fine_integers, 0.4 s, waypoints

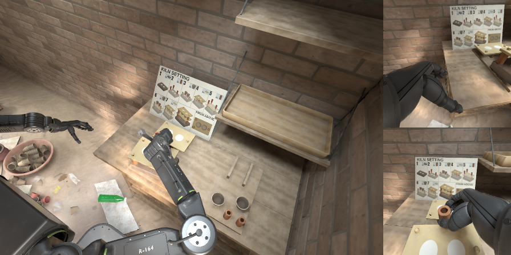R 565 -98 207, 16 62 -77, 97 -23 1, 21, tips 13 23 104, 17 57 105, 3 56 105, -10 52 102, -24 53 92. L 435 250 121, 6 -60 -79, -98 -19 7, 75, tips 13 5 105, 18 -83 105, 3 -83 105, -11 -84 103, -23 -81 90. Base. Camera 171 -450 897, 58 28 -77, 49 -87 5
56461,-9806,20715,-20473,-16249,-7547,2130,1275,2271,10426,1737,5690,10518,301,5633,10521,-1038,5154,10230,-2359,5322,9170,43526,24998,12101,20289,-16415,6217,7518,1275,475,10453,1772,-8335,10550,348,-8271,10541,-1067,-8362,10252,-2311,-8052,8953,0,0,0

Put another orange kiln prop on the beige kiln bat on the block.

55646,-1804,18923,-19905,-16784,-7272,633,1376,3415,10142,1774,5020,10364,330,5242,10387,-1040,5210,10232,-2355,5380,9172,43517,25055,12082,20275,-16410,6232,7477,1230,403,10452,1807,-8304,10508,352,-8288,10540,-1062,-8380,10249,-2375,-8315,8792,4,5,1
